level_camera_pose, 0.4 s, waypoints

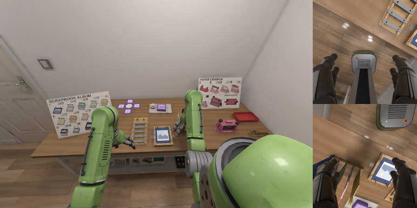R 190 597 469, 0 100 0, -89 0 -46, 126, tips 18 -74 147, 18 74 147, -18 74 147, -18 -74 147. L -192 558 295, 0 100 0, 89 0 46, 126, tips 18 74 147, 18 -74 147, -18 -74 147, -18 74 147. Base. Camera 747, 0 64 77, 100 0 0
R547649367500600500411500454126t500500500i500500500m500500500r500500500 L452640324500600500589500546126t500500500i500500500m500500500r500500500 B500500500

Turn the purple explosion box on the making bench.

B510501502
